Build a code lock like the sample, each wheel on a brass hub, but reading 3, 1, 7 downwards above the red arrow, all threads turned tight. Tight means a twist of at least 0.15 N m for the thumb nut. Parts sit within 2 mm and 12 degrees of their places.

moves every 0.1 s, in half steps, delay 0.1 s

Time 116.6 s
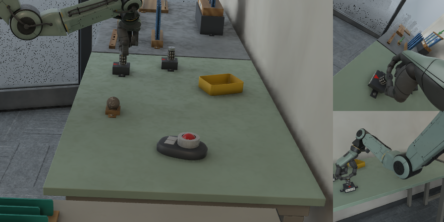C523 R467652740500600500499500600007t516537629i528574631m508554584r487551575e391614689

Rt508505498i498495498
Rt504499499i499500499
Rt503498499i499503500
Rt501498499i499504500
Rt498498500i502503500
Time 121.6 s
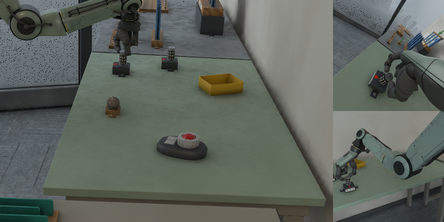C523 R467652740500600500499500600004t508539628i537571630m508554584r487551575e391614689

Rt506506500i496494499
Rt505504499
Rt506503498i496497498
Rt507503498i495498497
Rt508502498i494498497
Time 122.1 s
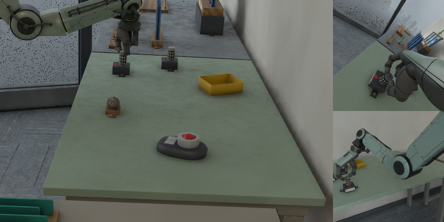C523 R467652740500600500499500600003t511540629i535570631m508554584r487551575e391614689

Rt509503498i494498498
Rt509504498i494497498
Rt509504498i495496498
Rt508504498
Rt504499500i498500500
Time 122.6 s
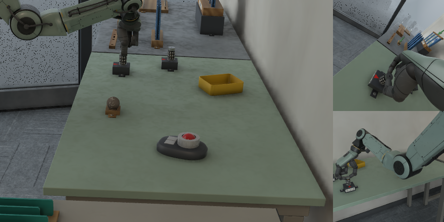C523 R467652740500600500499500600009t521536629i525574631m508554584r487551575e391614689

Rt503498499i499502500
Rt502497499i499504500
Rt499498499i501503499
Rt492500500i506501500
Rt486502500i512497500
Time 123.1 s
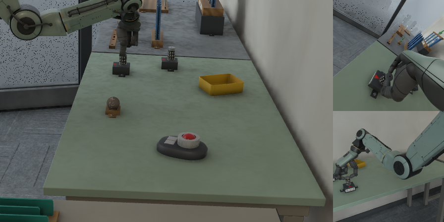C523 R467652740500600500499500600014t523533628i524578630m508554584r487551575e391614689

Rt485504500i513495500
Rt491505500i508494500
Rt498506500i501494499
Rt504507499i496493498
R500500500t505507499i495493498
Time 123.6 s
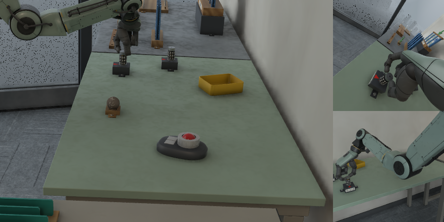C523 R467652740500600500499500600004t508539629i537570630m508554584r487551575e391614689

Rt505505499
Rt506503499i497497499
Rt507503498i496497498
Rt508502498i495498498
Rt509503498i494498498
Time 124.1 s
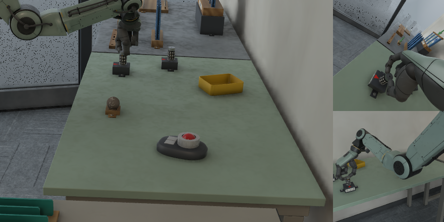C523 R467652740500600500499500600004t512539629i533570631m508554584r487551575e391614689

Rt509503498i494497498
Rt509504498i494496498
Rt508505498i496495498
Ri498495498
Rt503499499i499501500
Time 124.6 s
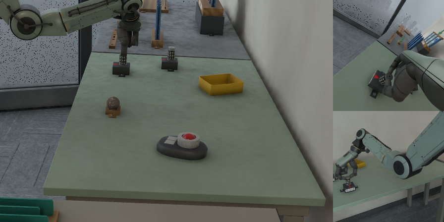C523 R467652740500600500499500600009t522536630i524574631m508554584r487551575e391614689

Rt502498499i499505500
Rt501498499
Rt495499499i504502499
Rt489501500i510498499
Rt486503500i514495499
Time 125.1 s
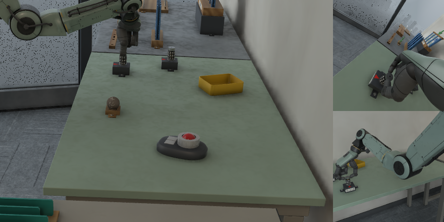C523 R467652740500600500499500600013t518534628i528578631m508554584r487551575e391614689

Rt489504500i510494500
Rt495505500i503494500
Rt502507499i498493499
Rt505508499i496493498
Rt505505499
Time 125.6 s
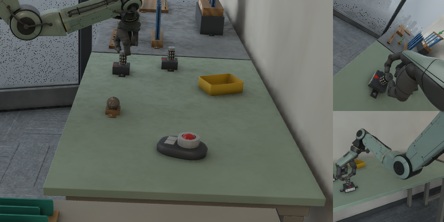C523 R467652740500600500499500600002t509540629i536569630m508554584r487551575e391614689

Rt505504499i496497499
Rt506503498
Rt507503498i495498498
Rt508503498i494498498
Rt509503498i494498498
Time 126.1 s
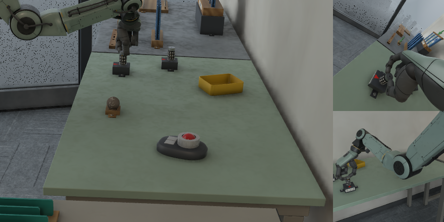C523 R467652740500600500499500600006t514538629i531572631m508554584r487551575e391614689

Rt509504498i494497498
Rt509504498
hold
Rt504499499i499500500
Rt503498499i499503500
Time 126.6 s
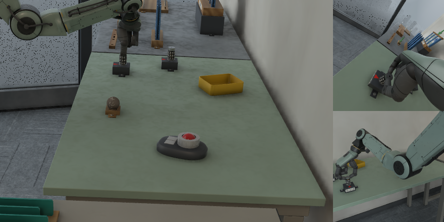C523 R467652740500600500499500600009t522536629i524574631m508554584r487551575e391614689

Rt502497499i499504499
Rt497498499i501503499
Rt491500500i508500500
Rt486502500i513497500
Rt486504500i512494500
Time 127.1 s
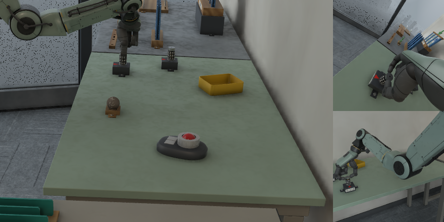C523 R467652740500600500499500600013t518533628i529578631m508554584r487551575e391614689

Rt492505500i506494500
Rt500507500i500493499
Rt505508499i496493498
Rt505507499i495493498
Rt505504499i496496499
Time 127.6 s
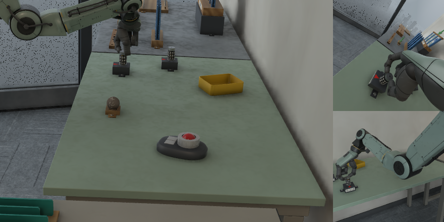C523 R467652740500600500499500600001t509541629i536569630m508554584r487551575e391614689

Rt505503499
Rt507503498i496497498
Rt508503498i495498498
Rt509503498i494498498
Rt510504498i494497498
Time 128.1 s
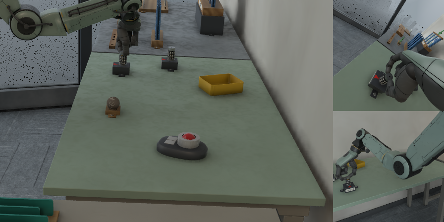C523 R467652740500600500499500600006t514538629i531571631m508554584r487551575e391614689

Rt509504497i494496497
Rt508505497
hold
Rt503499499i500502500
Rt502497499i500505500
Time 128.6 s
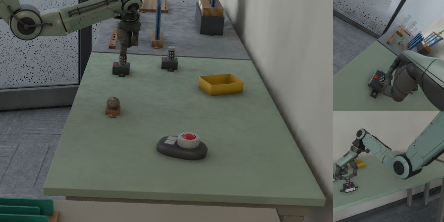C523 R467652740500600500499500600009t523536629i524574631m508554584r487551575e391614689

Rt499497500
Rt493499500i505501500
Rt488501500i511497500
Rt485504500i513494500
Rt490505500i509494500
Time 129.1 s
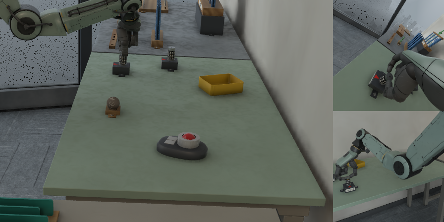C523 R467652740500600500499500600011t512535629i535576631m508554584r487551575e391614689

Rt497506500i502494499
Rt503507499i497493498
Rt505507499i495493498
Rt505505499
Rt506504499
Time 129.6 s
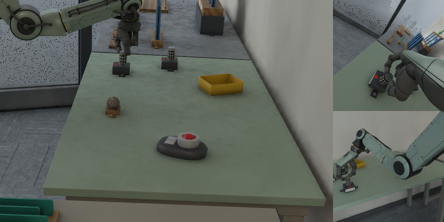C523 R467652740500600500499500600001t509541629i536569630m508554584r487551575e391614689

Rt506503498i496497498
Rt508503498i495498498
Rt509503498i494498498
Rt510503498i494497498
Rt509504497i494497497
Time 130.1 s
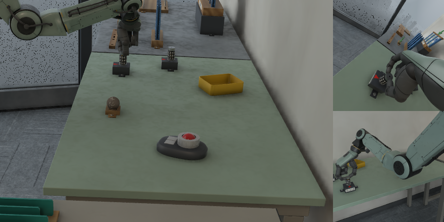C523 R467652740500600500499500600007t515537629i530572631m508554584r487551575e391614689

Rt508505497
Rt507505497
Rt504499499i499500500
Rt502498499i499504500
Rt501497500i499504500
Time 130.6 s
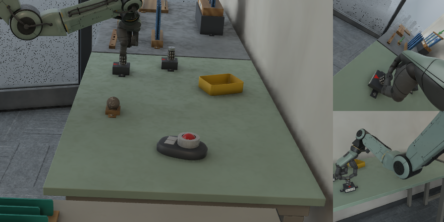C523 R467652740500600500499500600010t524535629i524575631m508554584r487551575e391614689

Rt496498500i503503500
Rt490500500i509499500
Rt485503500i513496500
Rt487504500i511494500
R500500500t494505500i505494500
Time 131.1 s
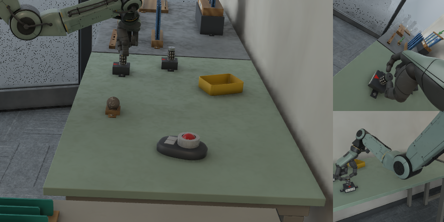C523 R467652740500600500499500600011t511535629i535576631m508554584r487551575e391614689

Rt501507499i499493498
Rt505508499i495492498
Rt506506499
Rt505504499
Rt506503498i496497498
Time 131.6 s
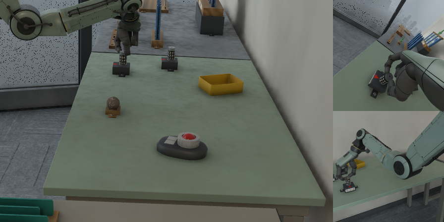C523 R467652740500600500499500600002t510540629i536569631m508554584r487551575e391614689

Rt507503498i495498498
Rt508503498i494498498
Rt509503498i494498498
Rt509504498i494497498
Rt509504498i495496498
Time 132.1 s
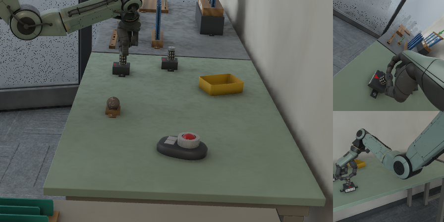C523 R467652740500600500499500600007t516537629i528573631m508554584r487551575e391614689

Rt507505497
Rt504499499i498500499
Rt503498499i500503499
Rt502497499i500504499
Rt499498500i501503500
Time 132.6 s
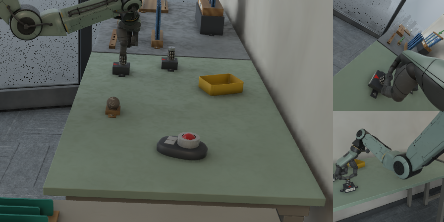C523 R467652740500600500499500600012t524534629i524576630m508554584r487551575e391614689

Rt492500500i506501500
Rt487502500i512497500
Rt486504500i513494500
Rt491505500i507494500
Rt498506499i501494499
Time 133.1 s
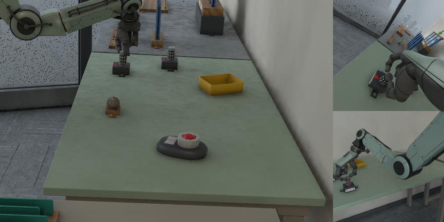C523 R467652740500600500499500600007t508537629i538573631m508554584r487551575e391614689

Rt503507499i496493498
Rt505507499i495493498
Rt505505499
Rt506504499i497497499
Rt507503498i496497498
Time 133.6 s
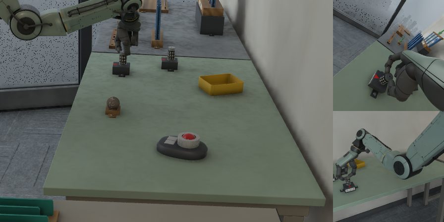C523 R467652740500600500499500600002t510540629i535569630m508554584r487551575e391614689

Rt508503498i495498498
Rt508503498i494498498
Rt509504498i494497498
Rt509504498i494496498
Rt508504498
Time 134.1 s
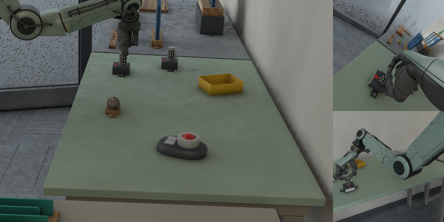C523 R467652740500600500499500600008t517537629i527574631m508554584r487551575e391614689

Rt507505497i499495498
Rt504499499i500501500
Rt502498499i499505500
Rt500497499
Rt495499500i504502500
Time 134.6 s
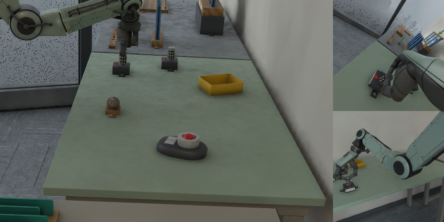C523 R467652740500600500499500600012t524534629i523577631m508554584r487551575e391614689

Rt488501500i510498499
Rt485503500i514495499
Rt489505500i510494500
Rt496505500i504494500
Rt502507500i498493499
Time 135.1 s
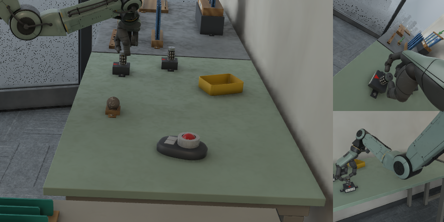C523 R467652740500600500499500600007t508537629i538573631m508554584r487551575e391614689

Rt504508499i495493498
Rt505505499
Rt505504498
Rt506503498i496497498
Rt507503498i495498498
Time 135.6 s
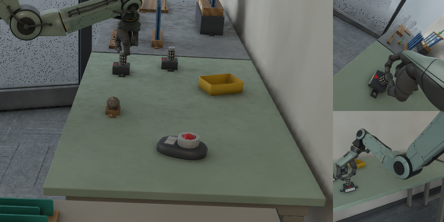C523 R467652740500600500499500600002t510540629i535569631m508554584r487551575e391614689

Rt508503498i494498498
Rt509503498i494498498
Rt509504498i494497498
Rt509504498
Rt507505497
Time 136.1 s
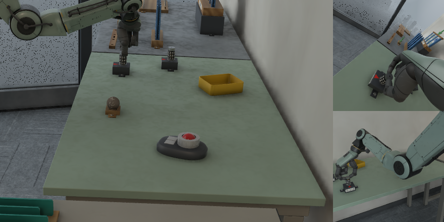C523 R467652740500600500499500600008t519537630i526574631m508554584r487551575e391614689

Rt504499499i499500500
Rt503498499i499503500
Rt502497499i499504499
Rt498498499i502503499
Rt491500500i508500500
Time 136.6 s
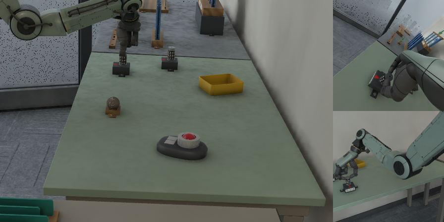C523 R467652740500600500499500600013t524533628i524578630m508554584r487551575e391614689

Rt485502500i512497500
Rt486504500i512495500
Rt492505500i506494500
Rt499507500i500493499
Rt504508499i496492498
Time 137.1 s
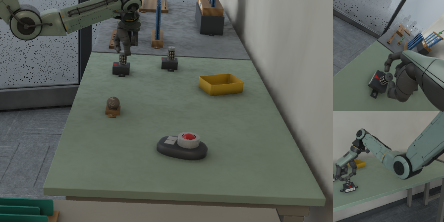C523 R467652740500600500499500600006t507538628i538572631m508554584r487551575e391614689

Rt505507499i495493498
Rt506504499i497496499
Rt506503499i496497499
Rt507503498i495498498
Rt508503498i495498498
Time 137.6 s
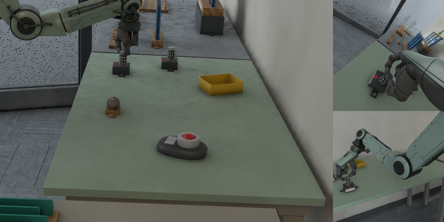C523 R467652740500600500499500600003t511540629i534570631m508554584r487551575e391614689

Rt509503498i495498498
Rt509504498i494497498
Rt509504497i494496497
Rt508505497
Ri499495498
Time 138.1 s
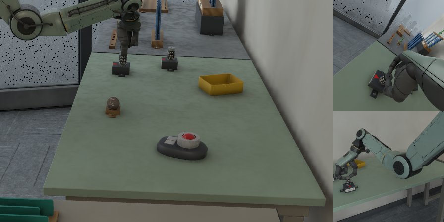C523 R467652740500600500499500600008t520537629i525574631m508554584r487551575e391614689

Rt503498500i500502500
Rt502497500i500504500
Rt500497499
Rt494499499i505502499
Rt487501500i511498500
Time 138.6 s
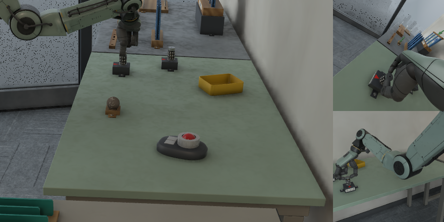C523 R467652740500600500499500600014t523533628i524578631m508554584r487551575e391614689

Rt485504500i513495500
Rt489505500i508494500
R500500500t497506500i502494499
Rt503507499i497493498
Rt506508499i496493498
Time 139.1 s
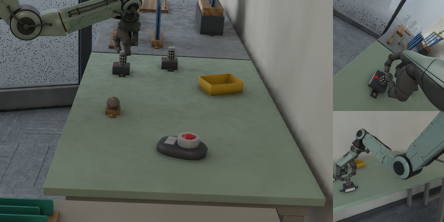C523 R467652740500600500499500600004t508539629i537571630m508554584r487551575e391614689

Rt506505499
Ri497497499
Rt506503498i496497498
Rt508502498i495498498
Rt509502498i494498498
Rt510503498i494498498
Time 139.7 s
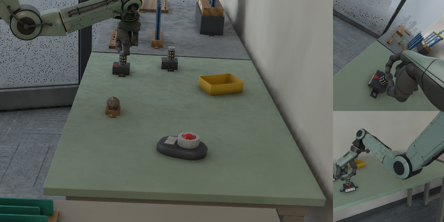C523 R467652740500600500499500600005t513538629i532571630m508554584r487551575e391614689

Rt509504498i494497498
Rt508504498
Rt507505497
Rt504499499i499501500
Rt502498499i499504500
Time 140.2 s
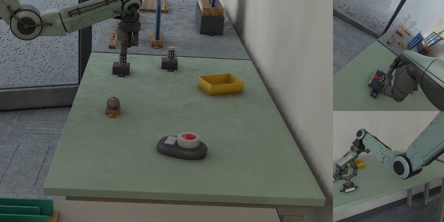C523 R467652740500600500499500600009t523536629i524574631m508554584r487551575e391614689

Rt501497500i499504500
Rt496498500i503502500
Rt490500500i509499500
Rt485503500i513496500
Rt487504500i511495500
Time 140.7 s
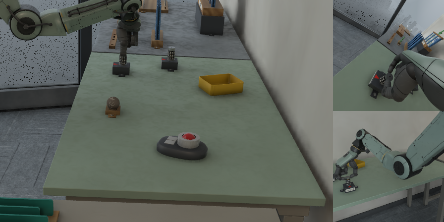C523 R467652740500600500499500600014t519533629i528578631m508554584r487551575e391614689

Rt494505499i505494499
Rt501507499i499493498
Rt505508499i496492498
Rt506506500i496494499
Rt505504499i496497499
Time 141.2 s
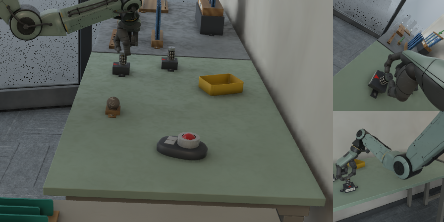C523 R467652740500600500499500600002t509540629i536568630m508554584r487551575e391614689

Rt506503498
Rt507503498i495498498
Rt508503498i495498498
Rt509503498i494498498
Rt509504498i494497498
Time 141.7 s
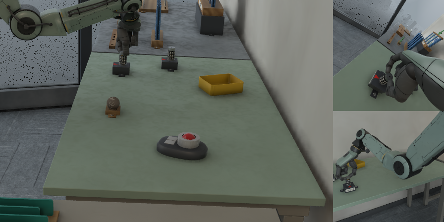C523 R467652740500600500499500600006t514538629i531572631m508554584r487551575e391614689

Rt509504498i495496498
hold
Rt504499499i498500499
Rt503498499i499503500
Rt502497499i499504500
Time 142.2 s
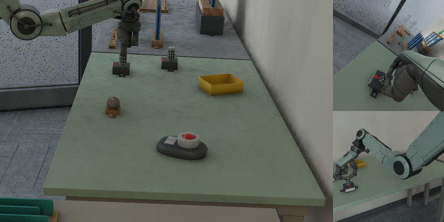C523 R467652740500600500499500600009t522536629i524575631m508554584r487551575e391614689

Rt498498500i501503500
Rt492500500i507501500
Rt487502500i512497500
Rt486504500i513494500
Rt491505500i507494500
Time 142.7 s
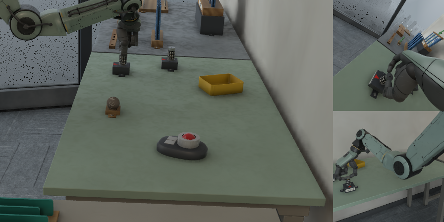C523 R467652740500600500499500600013t516534629i531578631m508554584r487551575e391614689

Rt498506500i501494499
Rt504507499i497493498
Rt505507499i495493498
Rt505505499
Rt505504498i496497498
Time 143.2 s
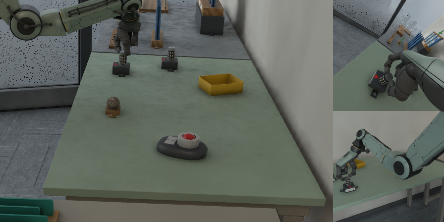C523 R467652740500600500499500600001t509541629i536569630m508554584r487551575e391614689

Rt507503498i496497498
Rt508503498i495498498
Rt509503498i494498498
Rt509504498i494497498
Rt509504497i495496497
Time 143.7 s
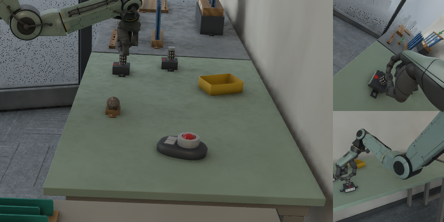C523 R467652740500600500499500600006t514538629i530572631m508554584r487551575e391614689

Rt508505497
Rt507505497
Rt504499499i499501500
Rt502497499i499504500
Rt500497500i499504500
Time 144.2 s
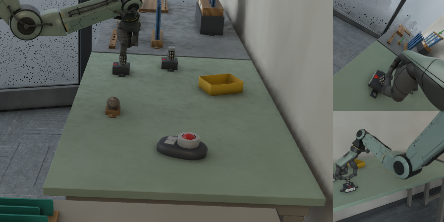C523 R467652740500600500499500600010t524535629i524575631m508554584r487551575e391614689

Rt495499500i504502500
Rt489501500i510499500
Rt485503500i513495500
Rt488505500i509494499
Rt495506500i503494499
